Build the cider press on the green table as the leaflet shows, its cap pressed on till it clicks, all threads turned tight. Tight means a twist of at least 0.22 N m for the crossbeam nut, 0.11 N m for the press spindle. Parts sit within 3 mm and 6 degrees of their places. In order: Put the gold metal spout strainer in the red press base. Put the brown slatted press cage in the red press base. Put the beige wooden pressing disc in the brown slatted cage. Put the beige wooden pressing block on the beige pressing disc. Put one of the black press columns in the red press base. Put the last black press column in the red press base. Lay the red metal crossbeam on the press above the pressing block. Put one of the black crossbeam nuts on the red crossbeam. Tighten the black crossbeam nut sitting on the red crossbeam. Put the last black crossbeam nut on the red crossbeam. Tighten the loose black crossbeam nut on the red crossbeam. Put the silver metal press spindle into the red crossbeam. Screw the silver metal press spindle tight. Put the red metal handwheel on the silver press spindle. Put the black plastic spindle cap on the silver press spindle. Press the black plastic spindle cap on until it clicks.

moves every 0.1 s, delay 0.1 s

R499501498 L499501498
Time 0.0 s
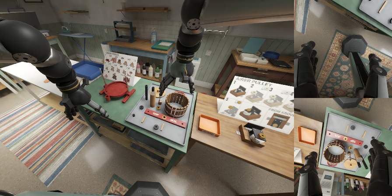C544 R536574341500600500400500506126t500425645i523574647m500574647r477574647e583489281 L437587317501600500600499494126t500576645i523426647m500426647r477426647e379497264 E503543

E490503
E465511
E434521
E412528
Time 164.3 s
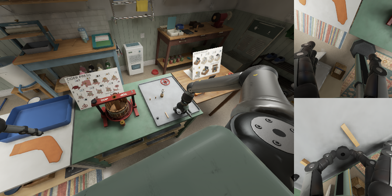C552 R575690357500600500597500476028t500476645i523597634m500522646r477600632e615562322 L382592272484598487577521560126t500576645i523426647m500426647r477426647e385491211 E476552

R501494500t500519493i500496503r500494505
R501489500r500493505
R502487500i500497502
R502487499
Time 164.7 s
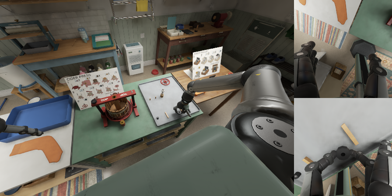C552 R575687357500600500597500476027t500477644i523591639m500522646r477592638e617560321 L382592272484598487577521560126t500576645i523426647m500426647r477426647e385490211 E476552

R501491499m500471487r500496502
Ri500499500r500495503
hold
R501501500i500497501r500495503
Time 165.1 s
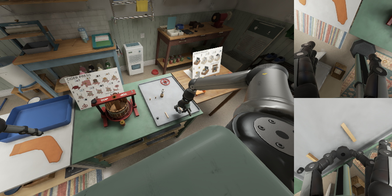C552 R576683357500600500597500476027t500477644i523589640m500522646r477587641e618558319 L382592272484598487577521560126t500576645i523426647m500426647r477426647e385491212 E476552

Ri500495503
Ri500493504r500498501
R500499500
R489493502500497500500
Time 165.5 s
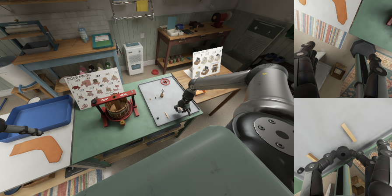C552 R575683357500600500597500476027t500477644i523584643m500522646r477582644e618558319 L382592272484598487577521560126t500576645i523426647m500426647r477426647e385491211 E476552

R475484503500494500500
R461476505500489500500
R452470506500485499500i500499500r500499500e465489529
R449467506500482499500
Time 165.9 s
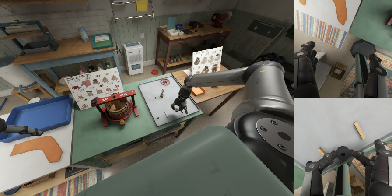C552 R564676359500600500599500486027t500477644i523581644m500522646r477582644e615557323 L382592272484598487577521560126t500576645i523426647m500426647r477426647e385491211 E476552

R449466506500480499500
R450467506499478500500i500498501r500497501
R448467507499476500500
R449467507500476499500
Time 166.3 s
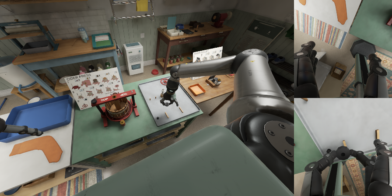C552 R542660362501600500599499516027t500477644i523579645m500522646r477580644e602550332 L382592272484598487577521560126t500576645i523426647m500426647r477426647e386490211 E476552

R448466506501476499500
R449467506500476500500e440480519
R449467506500476500500
R449468506500478500500e434479511
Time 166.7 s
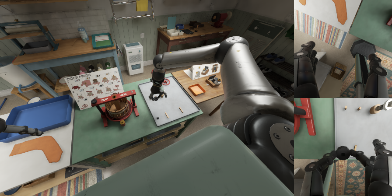C552 R515645366502600501583498555027t500477644i523578645m500522646r477578645e579541341 L383593272484598487577521560126t500576645i523426647m500426647r477426647e386491212 E476552

R449469505500480500500e431474505
R448471506501482500500e430479501
R449475506501484500500e429488498
R457484505500488500500e435493495
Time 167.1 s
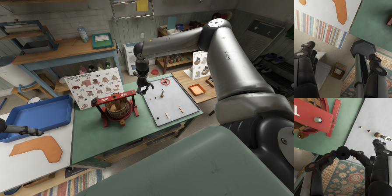C553 R494632369502600502566497575027t500477644i523578645m500522646r477578645e563531342 L383592272484598487577521560126t500576645i523426647m500426647r477426647e386490211 E476552

R469491503500493500500e445496493
R485496501e461500494
hold
R504501499500500501500
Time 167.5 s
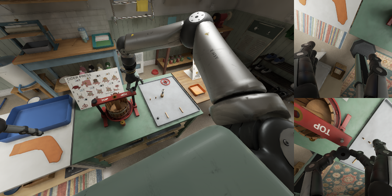C552 R480627371502600502556497583027t500477644i523578645m500522646r477578645e548527341 L383592272484598487577521560126t500576645i523426647m500426647r477426647e387490211 E476552

R504501499
R502502500
R496503503
R492506505
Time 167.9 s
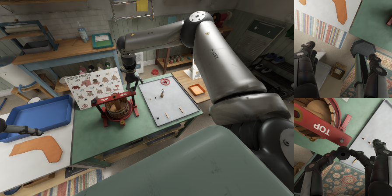C552 R479627371501600502556497583027t500477644i523578645m500522646r477578645e546528341 L383592272484598487577521560126t500576645i523426647m500426647r477426647e386490211 E476552

R493507504
R498508502
R502508500
R504508499
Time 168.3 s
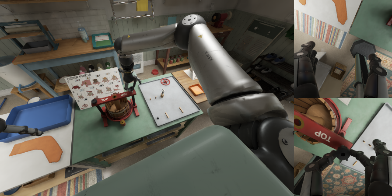C552 R476629373501600502556497583027t500477644i523578645m500522646r477578645e543529340 L383592272484598487577521560126t500576645i523426647m500426647r477426647e387490211 E476552

hold
R503503499
hold
hold
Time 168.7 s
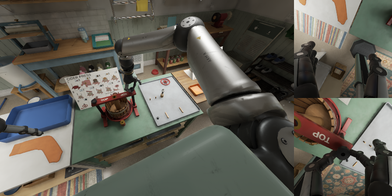C552 R475631373501600502556497583027t500477644i523578645m500522646r477578645e542530341 L383592272484598487577521560126t500576645i523426647m500426647r477426647e386490211 E476552

R503501498
hold
R503502498
R503503498
R503504498
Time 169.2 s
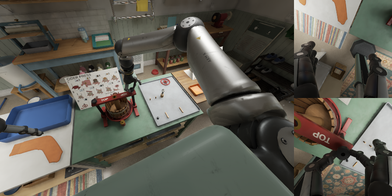C552 R475631373501600502556497583027t500477644i523578645m500522646r477578645e543531341 L383592272484598487577521560126t500576645i523426647m500426647r477426647e386490211 E476552

R503504499
R503503499
hold
hold
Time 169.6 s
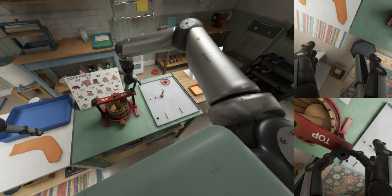C552 R475632373501600502556497583027t500477644i523578645m500522646r477578645e542531341 L383592272484598487577521560126t500576645i523426647m500426647r477426647e386490211 E476552

R503504498t500521492m500466484
R503507498500502500500t500525489m500462479
R503505499500512500500t500526489m500461478
R503502499500524500500
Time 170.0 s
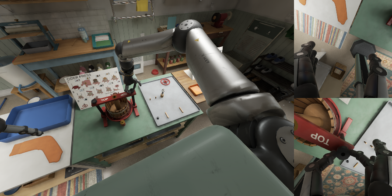C552 R475634373501600502559497581026t500477644i523578645m500521646r477578645e542532341 L383592272484598487577521560126t500576645i523426647m500426647r477426647e386490211 E476552

R503501498500539500500
R503501498500551500500e476512496
R503502499500555500500e474509495 L503500500
R503501498500556500500e475508495
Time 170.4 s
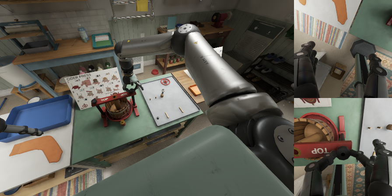C553 R475634373502600501595497530026t500477644i523578645m500521646r477578645e542535341 L383592272484598487577521560126t500576645i523426647m500426647r477426647e386490211 E476552

R504501498500557500500e476507495
R504502499500556500500e477506495
R504502498500556500500e476507495
R504501498500557500500e476507495
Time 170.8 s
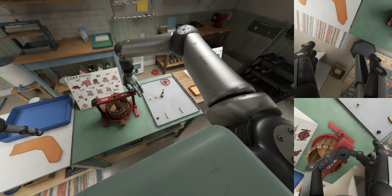C552 R476634373503600499585497447026t500477644i523578645m500521646r477578645e541536341 L383592272484598487577521560126t500576645i523426647m500426647r477426647e386490211 E476552

R504501498500557500500e479509496
R504502498500557500500e480507496
R504502498500557500500e482511497
R504501498500557500500e482510497
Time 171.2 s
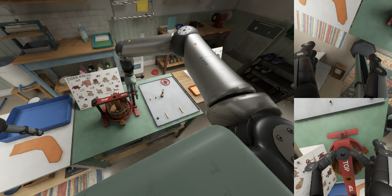C552 R476635373501600498515498401026t500477644i523578645m500521646r477578645e542537342 L383592272484598487577521560126t500576645i523426647m500426647r477426647e386490211 E476552

R504501498499557500500e482510497
R504502498500556500500e483507497
R504502498500556500500e483507497
R504501498500556500500e482507497
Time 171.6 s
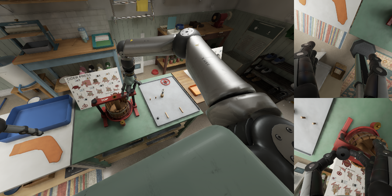C552 R476634373499600498435498424026t500477644i523578645m500521646r477578645e544538342 L383592272484598487577521560126t500576645i523426647m500426647r477426647e386490211 E476552

R504501498500556501500e484510498
R503502498500554501500e484509498
R503502498500554500500e481505497
R503501498500554500500e477504496
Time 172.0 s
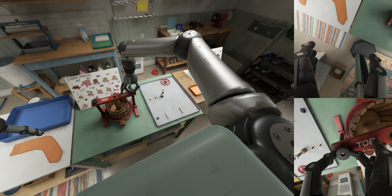C552 R475635373497600500400497499026t500477644i523578645m500521646r477578645e547540343 L383592272484598487577521560126t500576645i523426647m500426647r477426647e386490211 E476552

R503501498500555500500e480505497
R503501498500556501500e478502496
R503501498500557501500e478500496
R503501498500556501500t500522491m500466483e475506496
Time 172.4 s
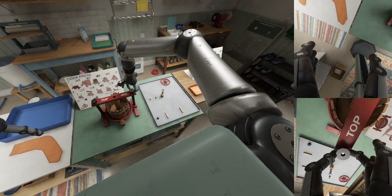C553 R475634373498600502441497580026t500477644i523578645m500521646r477578645e547539343 L383592272484598487577521560126t500576645i523426647m500426647r477426647e386490211 E476552

R503502498500547500500t500509497m500484495
R503501498500533500500t500499500m500500501
R503501499500511500500m500501500e476498495
R503502499500486500500t500499500
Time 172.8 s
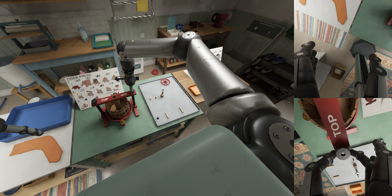C552 R475635373499600503487497599029t500476644i523578645m500523647r477578645e546541343 L383592272484598487577521560126t500576645i523426647m500426647r477426647e386490211 E476552

R503501499500464500500t500499500m500500499e478492495
R503501499499450500500t500498500m500501500
R502500500500446500500t500494500i500506497m500505500r500506497
R502500499500446500500t500493500i500514492m500506500r500515492
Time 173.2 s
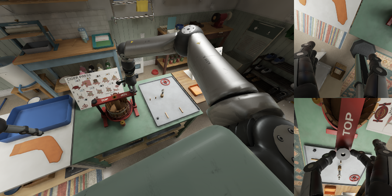C552 R475635373498600501434498575034t500473645i523578645m500525647r477579645e545536342 L383592272484598487577521560126t500576645i523426647m500426647r477426647e386490211 E476552

R502500498500445499500i500516491m500505500r500517490
R502500498500443499500t500498500i500515490m500502500r500515490
R503501498500444500500i500512491r500510492e470491491
R503500499500444500500i500508493r500507494
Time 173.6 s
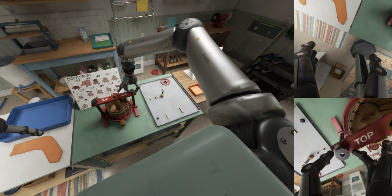C552 R475635373498600499400498500044t500468645i523595635m500530647r477597634e543531341 L383592272484598487577521560126t500576645i523426647m500426647r477426647e386490211 E476552

R503500499501444500500i500505495
R503500499501445499500e473502493
R503501499500446499500i500502499r500501499e475508495
R504501499500447499500i500501500r500501499e477509496
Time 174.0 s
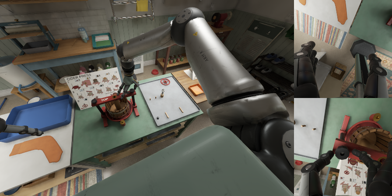C552 R475634373499600499435499424044t500468645i523601630m500530647r477602630e539525339 L383592272484598487577521560126t500576645i523426647m500426647r477426647e386490211 E476552

R504501498501446500500e479512498
R504501498501444500500i500499500e481512498
R504501499500443499500e480512497
R503501499500443499500i500501499e478510496
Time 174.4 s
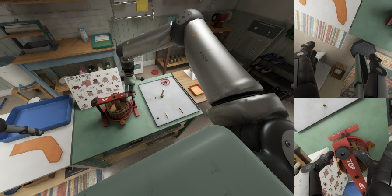C552 R476634373500600499513499401044t500468645i523601630m500530647r477602629e539526339 L383592272484598487577521560126t500576645i523426647m500426647r477426647e386490211 E476552

R503501498500444500500i500502498e480510497
R504501498500444500500e481509497
R504501499501443500500i500504496e479506496
R503501500501443500500i500504496e477505495
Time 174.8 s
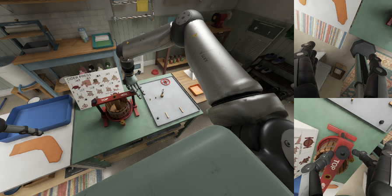C552 R476634373501600499584499445044t500468645i523599632m500530647r477602629e539526339 L383592272484598487577521560126t500576645i523426647m500426647r477426647e386490211 E476552

R503500499500443500500e479507496
R503500499500443500500e480509497
R503501499500445500500t500503500i500503497m500496500e479507496
R503501499500445500500t500507500m500493500e479507496
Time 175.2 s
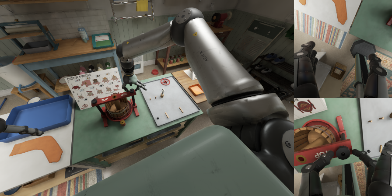C552 R476634373500600500592500539043t500468645i523599632m500529647r477602629e539525338 L383592272484598487577521560126t500576645i523426647m500426647r477426647e386490211 E476552

R503500500500451500500t500510500m500490500e481510497
R503500499500461500500t500510500m500495500e481512498
R504501499500474500500t500501500m500495500
R504501499500489500500t500507497i500503498m500486495r500498502
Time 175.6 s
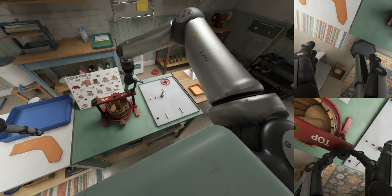C552 R475634373500600500557500582030t500476645i523599633m500524647r477602629e539525339 L383592272484598487577521560126t500576645i523426647m500426647r477426647e386490211 E476552

Rt500517493i500499500m500471487r500496504
R503501499500500500500t500527488i500496503m500461478r500494505
Ri500494505m500463480r500494505
R503500498500506500500t500526489i500494505m500462480r500494505
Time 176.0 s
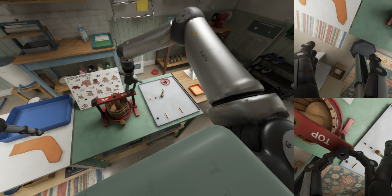C553 R476634373500600500552500585026t500476644i523597634m500520646r477598633e539524338 L383592272484598487577521560126t500576645i523426647m500426647r477426647e386490211 E476552

R503500498500517500500i500493505r500494505
R503500498500530500500r500493505
R504500498500544500500i500495503
R504501498500553500500i500495503
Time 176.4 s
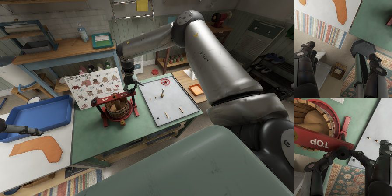C553 R476634373500600500578500563026t500476644i523590639m500521646r477591639e540526339 L383592272484598487577521560126t500576645i523426647m500426647r477426647e386490211 E476552

R504501498500555500500i500495503r500496502
R504501498500556500500i500495503r500495503
R503501498499556501500
R503501497499556501500r500495502
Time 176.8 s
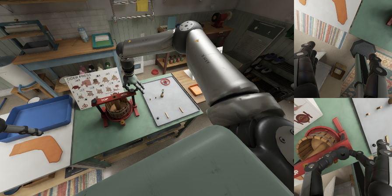C552 R476634373500600500599500483026t500476644i523584643m500521646r477586642e543533341 L383592272484598487577521560126t500576645i523426647m500426647r477426647e386490211 E476552

R503501497500555500500e479511497
R503501497500556500500
R503500498500557500500i500499500r500496502e477507496
R503501498500556500500e476501495
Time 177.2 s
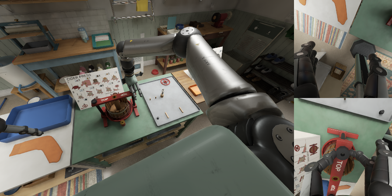C553 R476634373500600500552500415026t500476644i523583643m500521646r477581643e544538342 L383592272484598487577521560126t500576645i523426647m500426647r477426647e386490211 E476552

R503501498500556500500
R502500498500556500500i500497501e478507496
R503501498500556501500e476501495
R503501499500556500500t500526489i500496502
